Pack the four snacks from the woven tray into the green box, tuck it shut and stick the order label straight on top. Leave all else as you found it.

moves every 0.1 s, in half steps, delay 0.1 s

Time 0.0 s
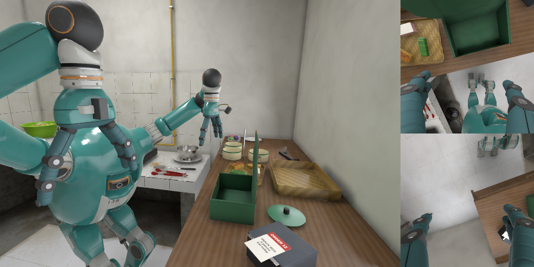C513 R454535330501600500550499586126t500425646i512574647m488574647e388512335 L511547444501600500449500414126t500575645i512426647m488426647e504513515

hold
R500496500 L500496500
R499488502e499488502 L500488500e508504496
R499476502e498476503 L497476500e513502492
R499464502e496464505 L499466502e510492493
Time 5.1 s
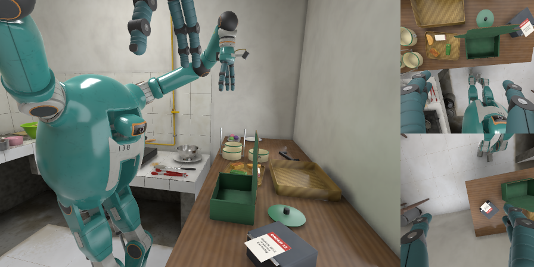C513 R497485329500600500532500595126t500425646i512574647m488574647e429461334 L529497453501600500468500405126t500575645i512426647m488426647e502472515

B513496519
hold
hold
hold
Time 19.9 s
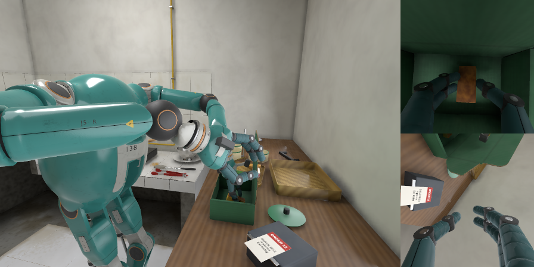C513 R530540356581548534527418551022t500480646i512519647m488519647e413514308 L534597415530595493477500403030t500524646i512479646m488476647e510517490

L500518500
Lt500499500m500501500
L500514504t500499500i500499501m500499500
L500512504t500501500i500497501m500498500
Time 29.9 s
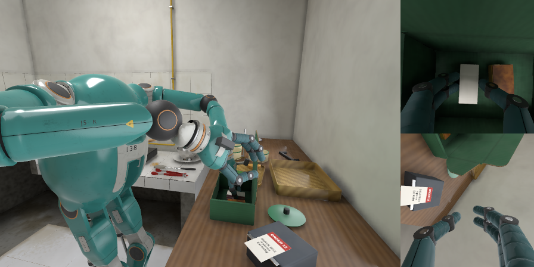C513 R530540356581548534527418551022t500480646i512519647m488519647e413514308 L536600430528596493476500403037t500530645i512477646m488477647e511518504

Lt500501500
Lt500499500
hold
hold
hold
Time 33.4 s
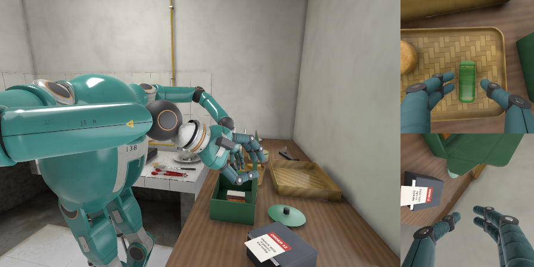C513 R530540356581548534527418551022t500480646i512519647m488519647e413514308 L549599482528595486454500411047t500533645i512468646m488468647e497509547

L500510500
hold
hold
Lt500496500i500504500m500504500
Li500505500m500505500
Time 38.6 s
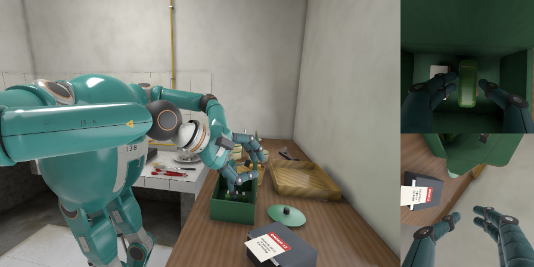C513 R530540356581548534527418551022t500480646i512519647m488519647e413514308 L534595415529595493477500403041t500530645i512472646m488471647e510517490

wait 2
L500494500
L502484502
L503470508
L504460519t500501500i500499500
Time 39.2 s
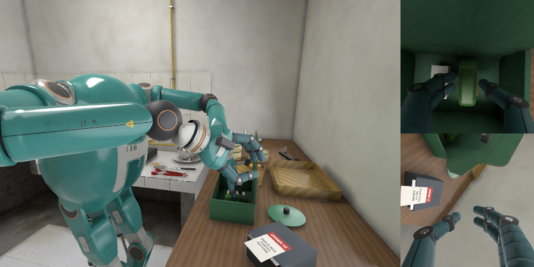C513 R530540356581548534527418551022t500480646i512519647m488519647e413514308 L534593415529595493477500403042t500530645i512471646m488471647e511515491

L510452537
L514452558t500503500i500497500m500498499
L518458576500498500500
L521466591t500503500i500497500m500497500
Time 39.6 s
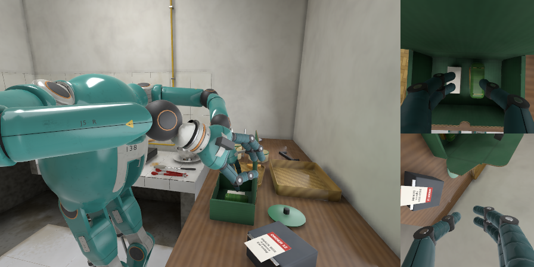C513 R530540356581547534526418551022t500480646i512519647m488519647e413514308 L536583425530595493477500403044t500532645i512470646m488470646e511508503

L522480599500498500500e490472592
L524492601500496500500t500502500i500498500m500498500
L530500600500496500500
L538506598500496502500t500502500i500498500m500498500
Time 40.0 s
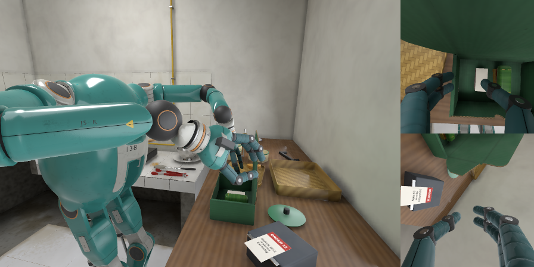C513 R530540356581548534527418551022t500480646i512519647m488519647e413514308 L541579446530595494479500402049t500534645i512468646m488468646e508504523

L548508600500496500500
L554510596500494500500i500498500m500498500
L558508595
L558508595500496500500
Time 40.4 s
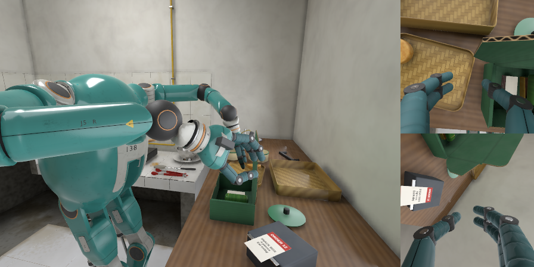C513 R530540356581548534526418551022t500480646i512519647m488519647e413514308 L550580464530595494482500402052t500535645i512466646m488466646e504504534

L556508596500496500500e478494540
L556508594500496498500e480494534
L557510592500496498500e483500528
L555512590500496500500
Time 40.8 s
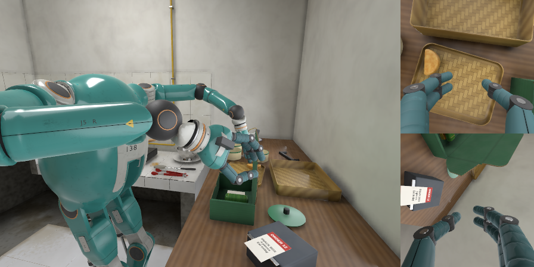C513 R530540356581548534527418551022t500480646i512519647m488519647e413514308 L564582487531595495485500401053t500535645i512465646m488465646e499504544

L550508582500496498500
L539508568500496498500
L529506549
L519504532500498500500
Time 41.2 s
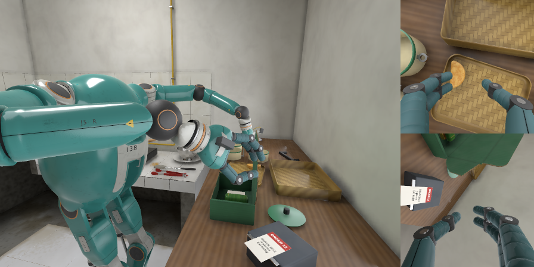C513 R530540356581548534527418551022t500480646i512519647m488519647e413514308 L573584502531595496487500401053t500535645i512465646m488465646e497505546

L509502513
hold
L500500498
hold
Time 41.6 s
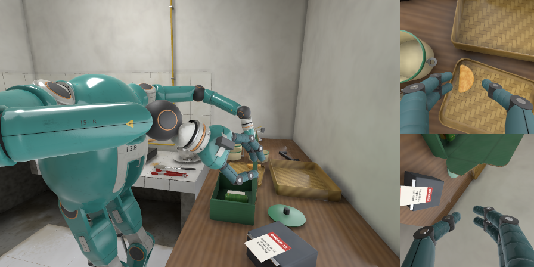C513 R530540356581548534527418551022t500480646i512519647m488519647e413514308 L575585506531595496488500401053t500535645i512465646m488465646e497506546

L500502500t500499500
L498510500t500500501i500501500
L498522500
L496540498
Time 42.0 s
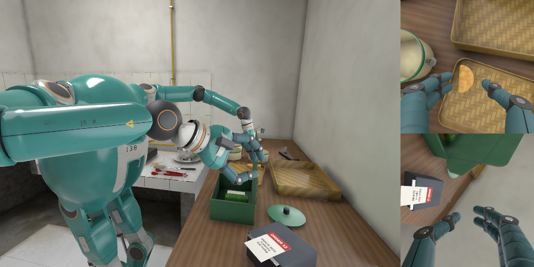C513 R530540356581548534527418551022t500480646i512519647m488519647e413514308 L575587506531595496488500401053t500535646i512466646m488465646e497507546

L496554498
L496556500
L498548500
L500534498
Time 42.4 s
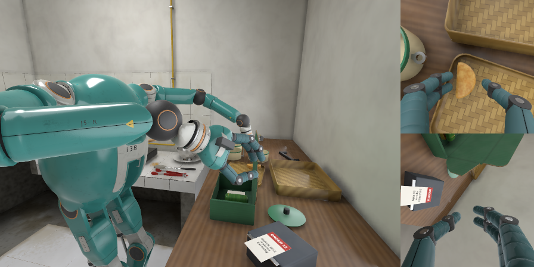C513 R530540356581548534527418551022t500480646i512519647m488519647e413514308 L574598506531595496488500401053t500535646i512466646m488465646e498512544

L500522500
hold
L500502500
hold
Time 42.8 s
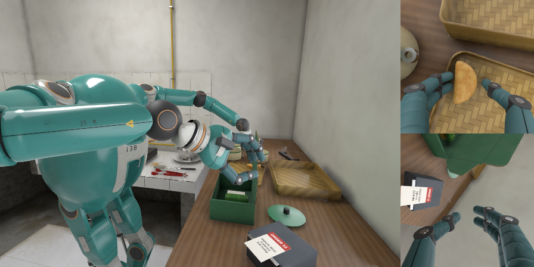C513 R530540356581548534527418551022t500480646i512519647m488519647e413514308 L574601506531595496488500401053t500535646i512466646m488465646e499514544

L500500500t500494499i500505500m500505500
hold
Lm500505500
Lt500495500i500505500m500505500
Lt500496500m500505500
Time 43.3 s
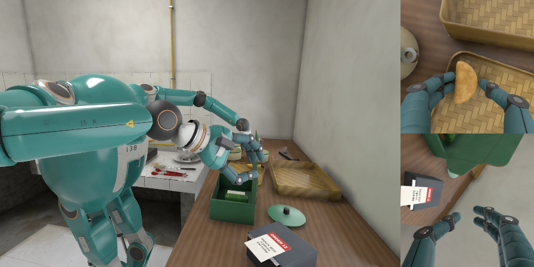C513 R530540356581548534527418551022t500480646i512519647m488519647e413514308 L574601506531595496488500401043t500530645i512470646m488470646e499514544

Lt500496500i500505500m500505500
Lt500499500i500501500m500501500
Lt500496499i500502499m500502499
hold
Lt500495499i500503499m500503499
Li500503500
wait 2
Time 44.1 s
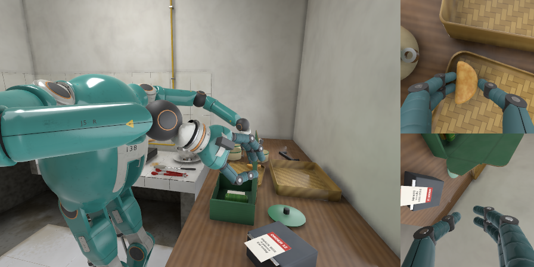C513 R530540356581548534527418551022t500480646i512519647m488519647e413514308 L574601506531595496488500401038t500527645i512473647m488472646e499514544

L500492500
L500482500
L498466496
L493454489
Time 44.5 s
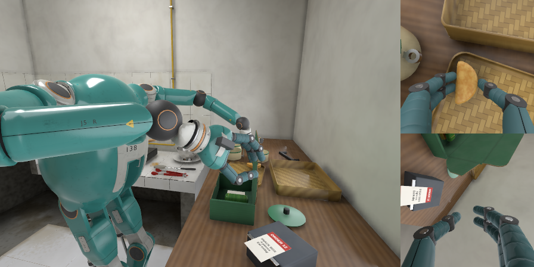C513 R530540356581548534527418551022t500480646i512519647m488519647e413514308 L574598506531595496488500401038t500527645i512473647m488472646e498513544

L483450474502502500500
L471452455e500466500
L459460435500502502500e503470494
L450468420500504502500e505478488
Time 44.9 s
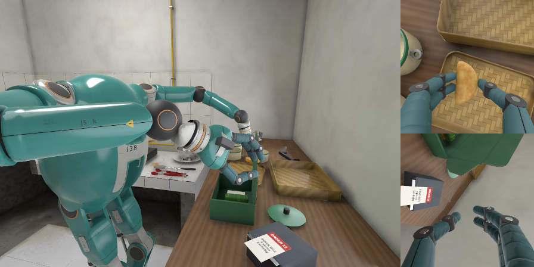C513 R530540356581548534526418551022t500480646i512519647m488519647e413514308 L570588499531595496487500401038t500527645i512473647m488472646e498507546

L443476412500506500500
L441476409500506500500
L441480409
L442480405500504502500
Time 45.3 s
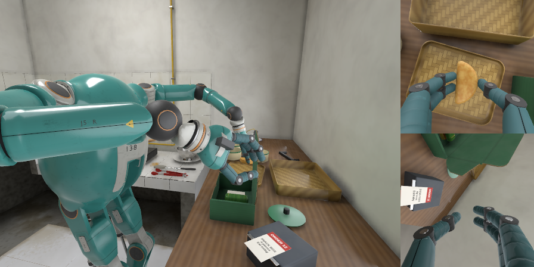C513 R530540356581548534527418551022t500480646i512519647m488519647e413514308 L556582477531595495484500401038t500527645i512473647m488472646e501503541

L443484408500504502500
L445484406500506500500
L449488406e529498437
L460490405500504500500e528498428
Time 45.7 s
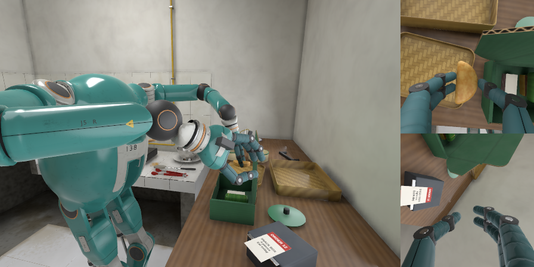C513 R530540356581548534527418551022t500480646i512519647m488519647e413514308 L546579460531595494480500402038t500527645i512473647m488472646e504504533

L470498404500504502500
L478502405500504500500
L482522418500504500500
L487536432
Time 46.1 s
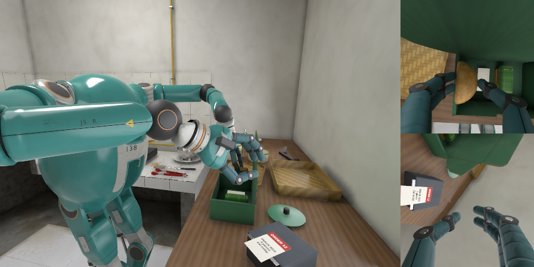C513 R530540356581548534527418551022t500480646i512519647m488519647e413514308 L539580437530595493477500403038t500527645i512473647m488472646e510506513

L493550455
L495554471
L497550486
L496542496
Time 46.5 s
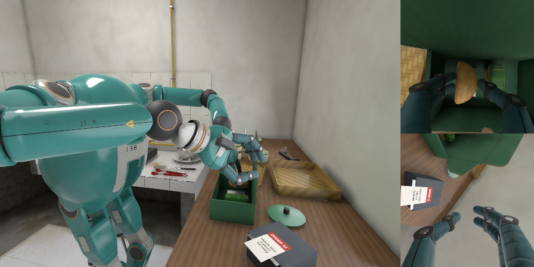C513 R530540356581548534527418551022t500480646i512519647m488519647e413514308 L538589430530595493477500403038t500527645i512473647m488472646e511512506

L500528500
L500516500t500498499m500502500
L500506500t500499500i500501500m500501500
L500502500t500501500i500499500m500499500
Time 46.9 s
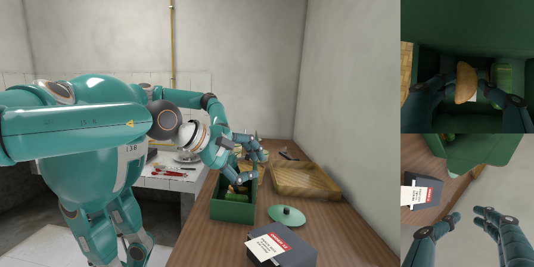C513 R530540356581548534527418551022t500480646i512519647m488519647e413514308 L538595430530595493477500403038t500527645i512473647m488472646e511516505

Lt500502500i500498500m500498500
Lt500503500i500496500m500496500
Lt500504500i500495500m500495500
Lt500504500m500497500
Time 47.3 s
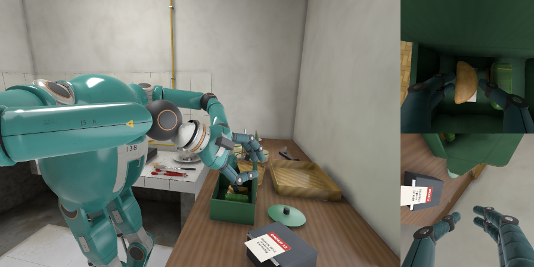C513 R530540356581548534527418551022t500480646i512519647m488519647e413514308 L538595430530595493477500403045t500530645i512469647m488469646e511516505

Lt500504500i500498500
hold
hold
hold
R500502502496496498500 L500492500
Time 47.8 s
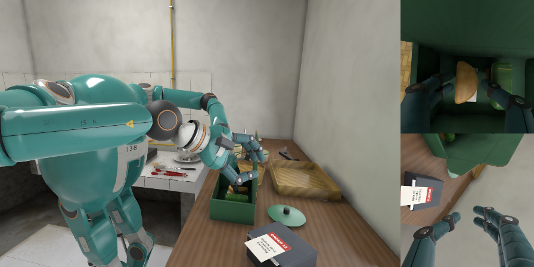C513 R530540356581548534527418551022t500480646i512519647m488519647e413514308 L538595430530595493477500403050t500534645i512467647m488467646e511516505

R502504504492492497500 L500482500t500499500i500501500
R503508508485484494500 L502466504500498502500t500496500i500503500m500503500
R505510513477476492500 L501452510495496506500t500497500i500504500
R505512515471468489500 L498440520491492513500i500502500
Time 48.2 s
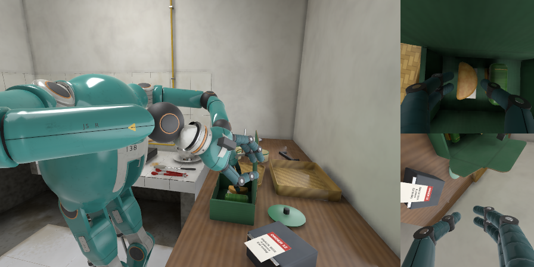C513 R531541358579548538517424562022t500480646i512519647m488519647e415515308 L538588431529595492479498402045t500532645i512469647m488469646e511512507

R504514517467464489500 L495434528484488520500t500496499i500503499m500503499e494462554
R506516517465464488500 L488438535479482528500t500499500i500501500m500501500
R506516519465464488500 L480448540474478534500t500497500i500503500m500502500
R506516519465462488500 L471460543472476537500m500502500
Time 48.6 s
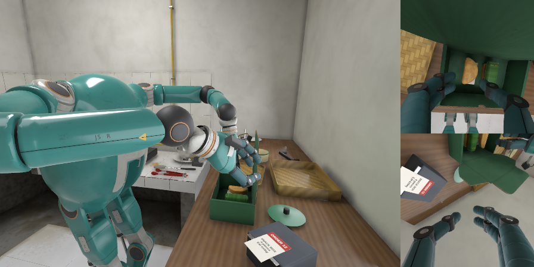C513 R532545361573552545492441580022t500480646i512519647m488519647e419517310 L535576438512597480493481402041t500529645i512471647m488471646e509506521

R506514519465462486500 L472464539472476539500t500496500i500505500m500504500
R506514519465462486500 L482466536472476539500t500496500m500504500
R506514517465464488500 L499464532470476539500t500496500i500505500m500504500
R508514519465464488500 L519458530470476539500t500496500m500504500
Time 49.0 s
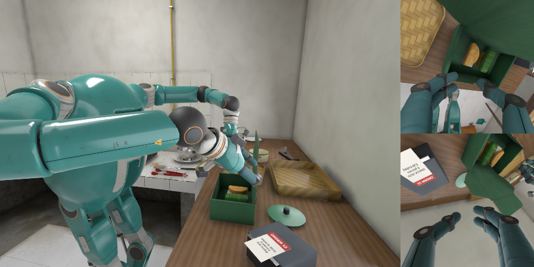C513 R533548365565557550464465586022t500480646i512519647m488519647e424520312 L531568445490591460518462409032t500525645i512476647m488475646e503507536

R508516519465464486500 L533454528470476539500t500499500i500501500m500501500
R506516519465462486500 L539454526470476539500t500497499i500503499m500502499
R506516519465462488500 L541454526470476537500t500499500i500501500m500501500
R506514519465464488500 L542454524470476537500t500497500i500502500m500502500
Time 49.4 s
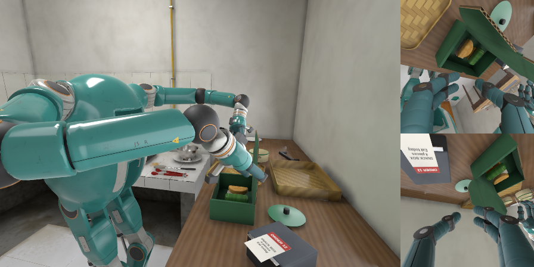C513 R534551369558564551442488580022t500480646i512519647m488519647e429521314 L537559450477577441542453423027t500522645i512479646m488477646e501509540

R506514519465464488500 L540454524470476539500t500499501i500502501m500501501
R506514519467462489500 L540456518472476539500i500501500m500500501
R506514519467464489500 L545460513472476537500t500497499i500503499m500502500
R506514517469468489500 L548464503470476537500t500499500i500501500m500501500
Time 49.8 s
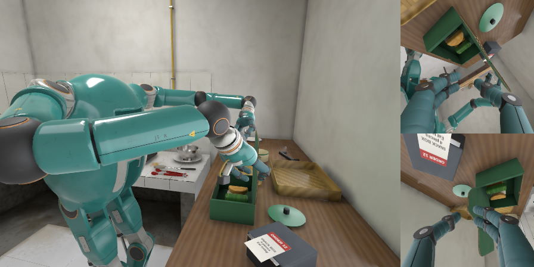C513 R535554373550572549422512561022t500480646i512519647m488519647e435521318 L545548454471554421568454443025t500521645i512480647m488478647e500514542

R505512515473472489500e521488510 L551470497470476537500t500496499i500503499m500503499
R503508510481480492500 L547474491474478534500t500501500i500500501m500502500
R501504506488488495500 L541480488479480530500
L529484489484486520500t500502501
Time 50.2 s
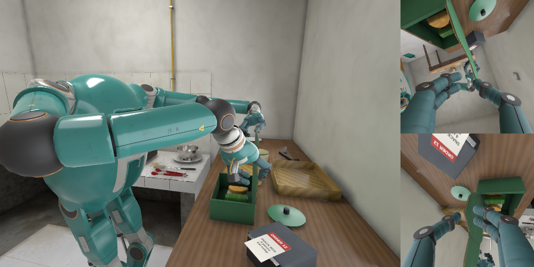C513 R536557376547577544414528542022t500480646i512519647m488519647e440519320 L557541453475527407588466466021t500519645i512482647m488481646e502521536

L519492494489492513500i500499500
L508496497
L502500498500498502500
hold
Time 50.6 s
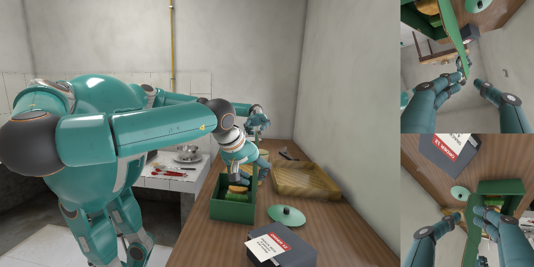C513 R536557376546577544414528542022t500480646i512519647m488519647e440519320 L559540452477521405591470471022t500520646i512481647m488481646e503522534

hold
L495502491t500501500i500499500m500498500
L492504481t500499500i500501500m500500501
L487508470498500500500m500501500
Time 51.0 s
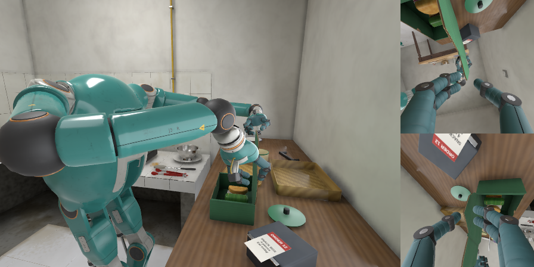C513 R536557376546577544414528542022t500480646i512519647m488519647e440519320 L559540450477521405591470471023t500521646i512481647m488480647e503523534

L484510464i500501500m500501500
L486510460i500501500m500502500
L490508461m500501500
L491508467
